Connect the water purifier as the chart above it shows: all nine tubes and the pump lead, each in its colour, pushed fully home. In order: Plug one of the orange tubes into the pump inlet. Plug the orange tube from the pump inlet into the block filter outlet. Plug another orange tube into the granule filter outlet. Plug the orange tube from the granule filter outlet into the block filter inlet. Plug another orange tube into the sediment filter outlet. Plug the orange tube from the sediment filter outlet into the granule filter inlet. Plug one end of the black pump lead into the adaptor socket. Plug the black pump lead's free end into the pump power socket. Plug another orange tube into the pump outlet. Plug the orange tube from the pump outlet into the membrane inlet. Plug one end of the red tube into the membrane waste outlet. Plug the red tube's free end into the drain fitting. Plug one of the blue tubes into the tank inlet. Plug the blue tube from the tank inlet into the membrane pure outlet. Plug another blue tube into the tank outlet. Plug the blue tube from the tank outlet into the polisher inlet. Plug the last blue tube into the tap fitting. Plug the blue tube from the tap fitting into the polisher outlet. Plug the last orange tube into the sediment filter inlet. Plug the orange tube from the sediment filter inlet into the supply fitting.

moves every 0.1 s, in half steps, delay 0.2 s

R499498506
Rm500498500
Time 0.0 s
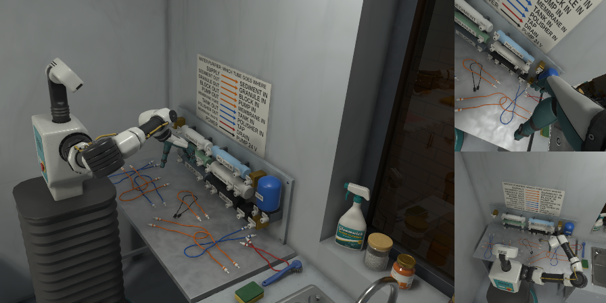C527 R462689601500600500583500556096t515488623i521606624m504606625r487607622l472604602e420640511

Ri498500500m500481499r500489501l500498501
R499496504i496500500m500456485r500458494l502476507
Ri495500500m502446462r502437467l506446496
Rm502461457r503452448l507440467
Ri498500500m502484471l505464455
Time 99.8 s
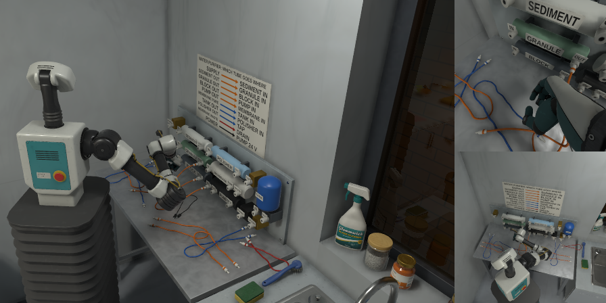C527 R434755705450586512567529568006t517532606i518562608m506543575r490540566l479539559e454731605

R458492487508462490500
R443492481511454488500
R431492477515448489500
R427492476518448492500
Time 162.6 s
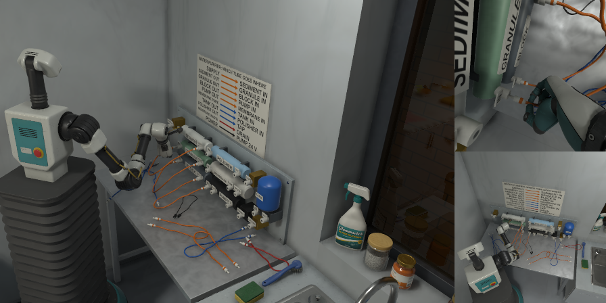C527 R431753757488543590526588461000t518537606i519553608m507545562r490543556l478542551e398745659

R501498504
hold
hold
hold
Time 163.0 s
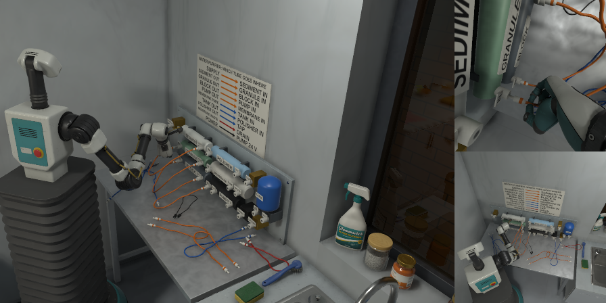C527 R431753757488543590526588461000t518537606i519553608m507545562r490543556l478542551e398745659

R493496496
R485496493
R485500495
R490504498
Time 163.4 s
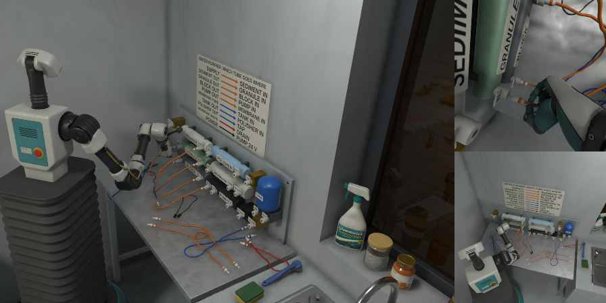C527 R430753756488543590527588462000t518537606i519553608m507545562r490543556l478542551e398746658

R500502502
R507498506
R509494506
R505496505
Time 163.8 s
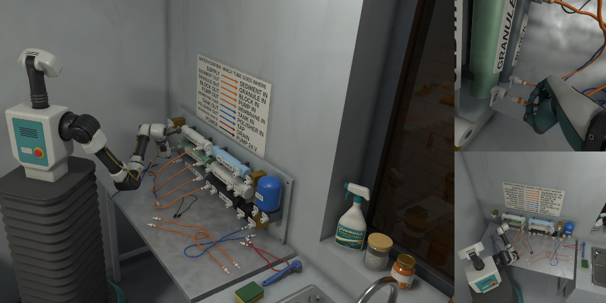C527 R430754757488543590526588461000t518537606i519553608m507545562r490543556l478542551e397746658

hold
hold
R502496502
R502496502
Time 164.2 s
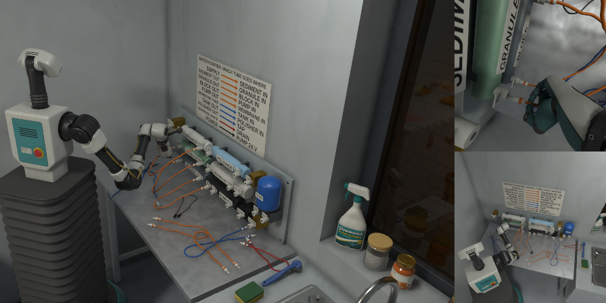C527 R430754757488543590526588461000t518537606i519553608m507545562r490543556l478542551e398746659

hold
hold
hold
R502494502
R503492503
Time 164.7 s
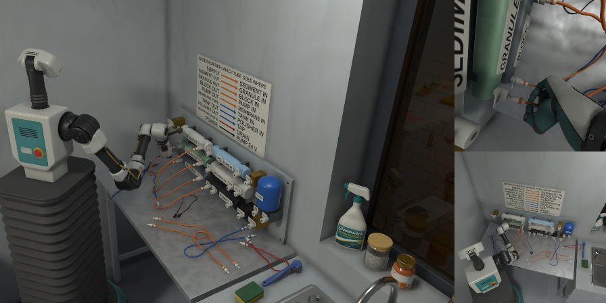C527 R430754757488543590526588461000t518537606i519553608m507545562r490543556l478542551e398746659

hold
R501496504
R503494503
R504490501
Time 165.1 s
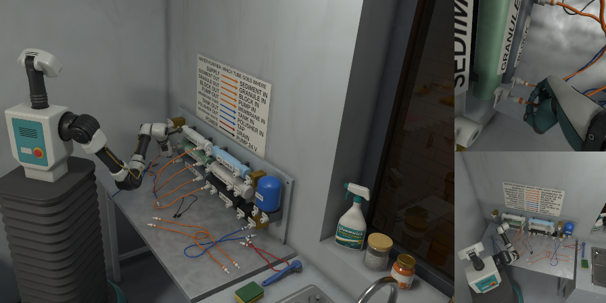C527 R431753757488543590526588461000t518537606i519553608m507545562r490543556l478542551e398745659

hold
R499498504
hold
hold
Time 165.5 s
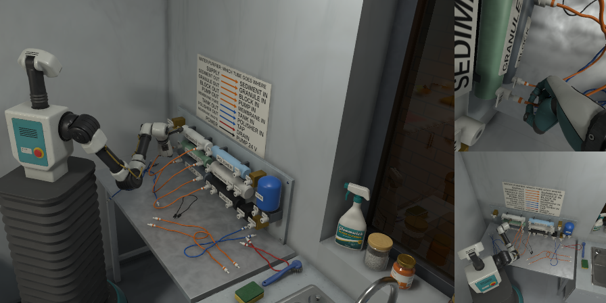C527 R431753757488543590526588461000t518537606i519553608m507545562r490543556l478542551e399745659

hold
R502498502
hold
R505498503
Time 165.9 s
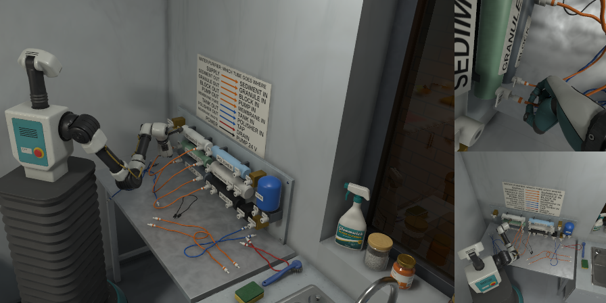C527 R431753758488543590526588461000t518537606i519553608m507545562r490543556l478542551e398745659

R509498506
R512496511
R512496513
R513492515
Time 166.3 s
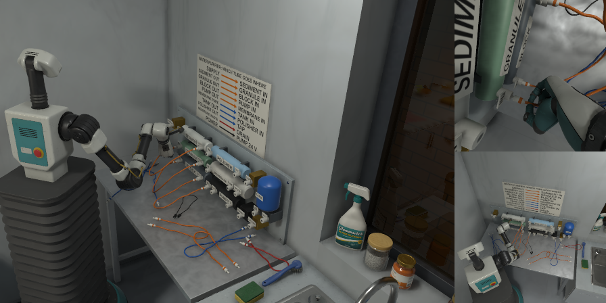C527 R432753758488543590526588461000t518537606i519553608m507545562r490543556l478542551e399744660

R515488516
R518488512
R521492509
R523494509
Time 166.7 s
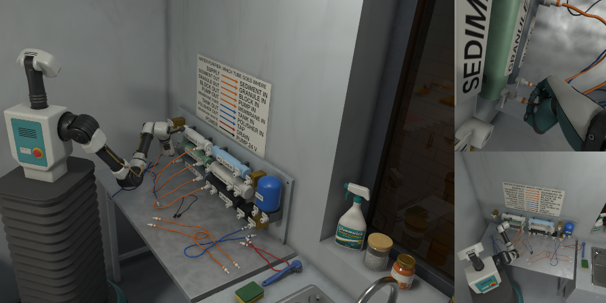C527 R434752759488543590526588461000t516537605i519553608m507545562r490543556l478542551e400743662

R525496509
R520498511
R514500511
R501498506
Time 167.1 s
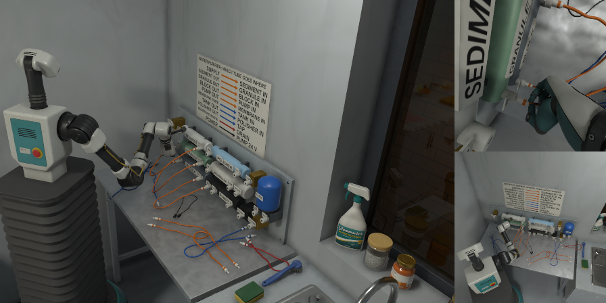C527 R435753759488543590526588461000t514538604i519553608m507545562r490543556l478542551e401743661

R488496497
R485496495
R488496497
R490496498t505508497i502490494
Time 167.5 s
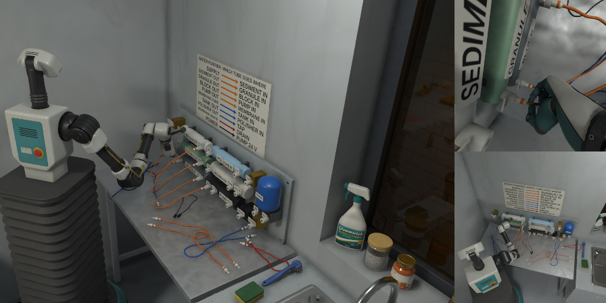C527 R434753759489543590526588461000t514538605i519553608m507545562r489543556l478542551e400744660

Rt505507498i502491495
R496496499t505508497i502490494
R500496502t505510496i502489493
R500496500t505510495
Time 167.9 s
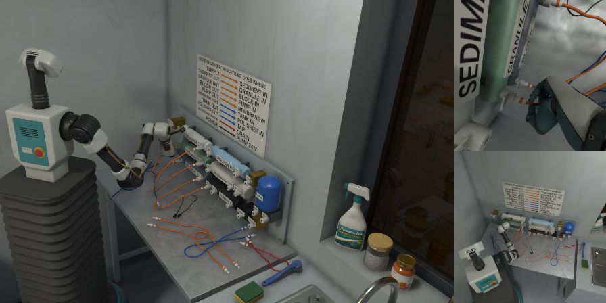C527 R434753759488543590526588461000t513538605i519552609m507545562r489543556l478542551e399744661

Rt505509496i502490493
Rt504505498i500493495
Rt505504499i501494496
R498496500
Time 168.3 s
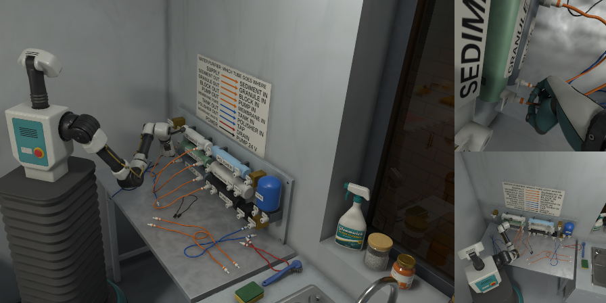C527 R434753759488543590526588461000t513538605i519552609m507545562r489543556l478542551e400744661

hold
Rt504505499
Rt504502499i500498497m500499503r500500502l500499501
Rt504498501i499504499m499498507r500499504l501498506
Rt504495501i498508499m499499506r501497507l500499506
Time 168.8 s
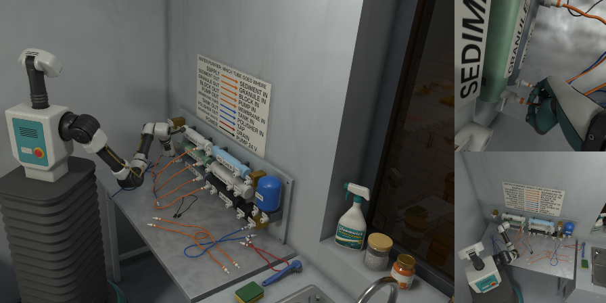C527 R434753759488543590526588461000t514537605i519553608m507544564r490543557l478541551e400744661

R498496500i499508499m500499508r500498508l501499506
Rt501497501i499505500m500500502r500499506l501499504
R497494497m500500502r500500504
R491482486503496495500m500500502r500500503l500500501
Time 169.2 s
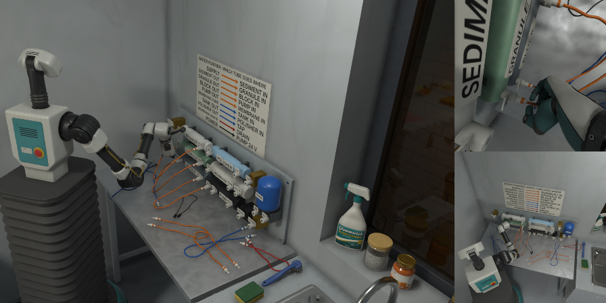C527 R434753759488543590526588461005t518533606i518562607m506543572r490540565l479539559e400744661

R486466470505492487500m500500502
R480450449507490477500m500500502
R476436431507486467500r500500499
R472434422505484458500
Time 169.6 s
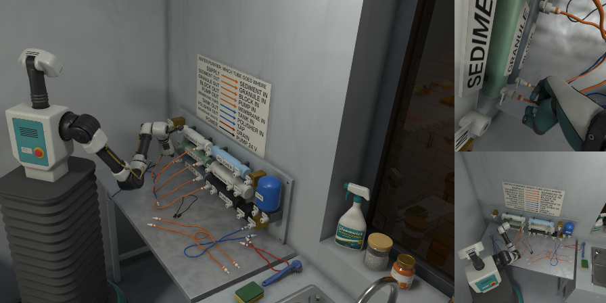C527 R432747753488541590536587466006t518532607i518562608m506543573r490540568l479539560e401745654

R475436419502488451500r500500498
R475442419499494449500m500501500
R478446415497500450500
R480456416491508455500
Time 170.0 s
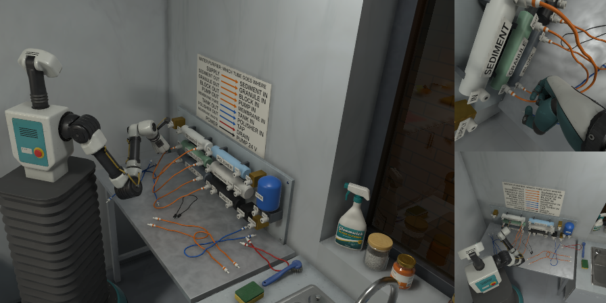C527 R427734736494543590566570471006t518532607i518562608m506543574r490540566l479539560e399748641

R483468417488516463500
R488484422482524469500
R493496429476526476500
R497506446475520482500
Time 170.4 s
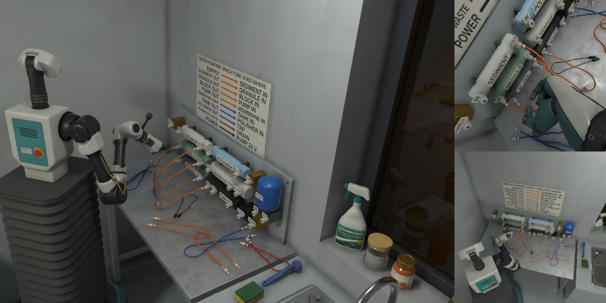C527 R425727717516549586579546459006t518532607i518562608m506544574r490540566l479539560e379755641

R504510464478512487500
R508512483483506494500
R505510497490504498500
R502504502
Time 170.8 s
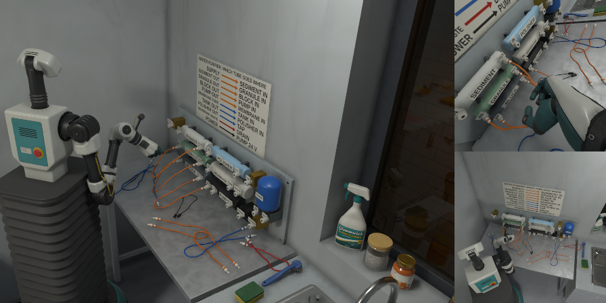C527 R427730708529559575578531446006t518532607i518562608m506544574r490540566l479539560e371756642

hold
hold
hold
hold
R497498503
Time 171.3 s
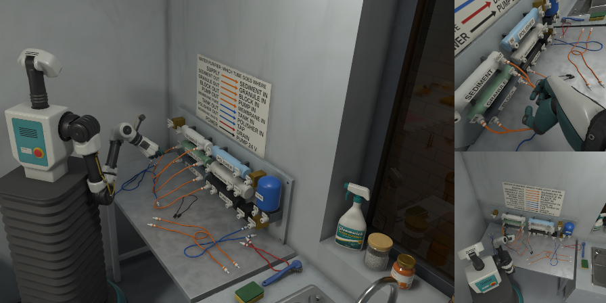C527 R427731708530560574578530444006t518532607i518562608m506544574r490540566l479539560e370756642

hold
hold
hold
B498498500
B493492501
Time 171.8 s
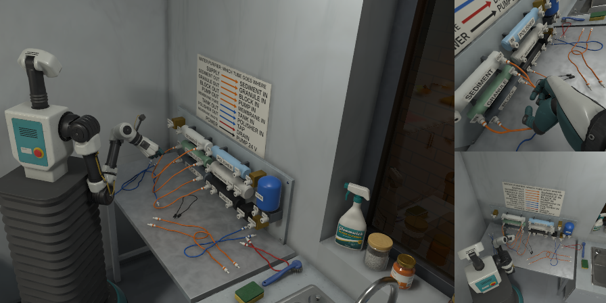C527 R427731709530560574578530444006t518532607i518562608m506544574r490540566l479539560e370757643

B486484501
B480478501
B477474502
B476474502
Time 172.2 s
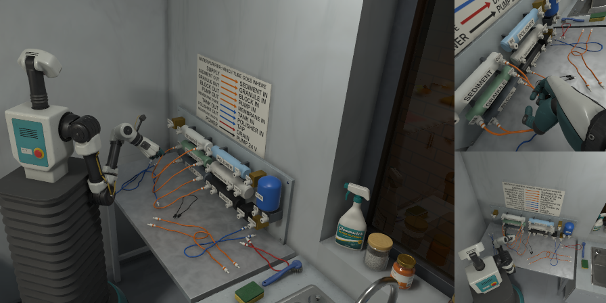C527 R430731705530560574578529444006t518532607i518562608m506544574r490540566l479539560e375756635

B479477502
B484482501
B491490501
hold
